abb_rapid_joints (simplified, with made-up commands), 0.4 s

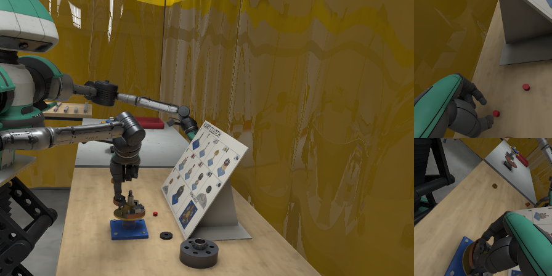R joints 77 67 -76 114 115 -71 -61, 385 -164 971, 0 0 -100, -20 98 0, 6, tips 15 32 125, 15 60 126, 7 45 63, -10 42 56, -22 42 51. L joints 84 54 -89 59 114 -51 -45, 624 362 914, 0 0 -100, -77 63 0, 11, tips 15 -28 124, 15 -65 125, 6 -44 74, -10 -40 66, -21 -39 60. Torso joints 283. Base. Camera 532 -1151 1337, 8 98 -20, 99 -6 9
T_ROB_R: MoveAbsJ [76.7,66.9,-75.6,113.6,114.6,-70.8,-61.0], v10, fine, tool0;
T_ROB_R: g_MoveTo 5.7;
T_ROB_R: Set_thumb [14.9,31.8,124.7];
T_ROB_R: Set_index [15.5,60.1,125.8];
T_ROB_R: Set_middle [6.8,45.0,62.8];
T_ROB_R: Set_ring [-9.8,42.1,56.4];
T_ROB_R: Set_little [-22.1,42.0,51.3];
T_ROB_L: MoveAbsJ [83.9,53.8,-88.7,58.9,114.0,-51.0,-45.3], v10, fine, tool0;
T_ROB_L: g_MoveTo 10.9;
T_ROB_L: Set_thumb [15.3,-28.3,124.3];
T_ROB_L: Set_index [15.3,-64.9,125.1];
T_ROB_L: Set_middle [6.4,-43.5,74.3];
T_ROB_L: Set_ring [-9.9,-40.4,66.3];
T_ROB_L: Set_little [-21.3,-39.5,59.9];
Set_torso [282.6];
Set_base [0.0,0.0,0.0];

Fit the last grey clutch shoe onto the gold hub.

T_ROB_R: MoveAbsJ [76.2,66.7,-75.8,113.4,114.1,-70.3,-61.5], v20, fine, tool0;
T_ROB_R: g_MoveTo 0.0;
T_ROB_R: Set_thumb [17.3,50.6,118.6];
T_ROB_R: Set_index [18.6,43.0,119.6];
T_ROB_R: Set_middle [6.8,44.5,63.0];
T_ROB_R: Set_ring [-9.9,42.2,56.3];
T_ROB_R: Set_little [-21.8,42.0,51.2];
T_ROB_L: g_MoveTo 11.0;
T_ROB_L: Set_thumb [15.6,-28.3,124.2];
T_ROB_L: Set_index [15.2,-65.4,125.1];
T_ROB_L: Set_middle [6.4,-43.4,74.3];
T_ROB_L: Set_little [-21.1,-39.5,60.0];
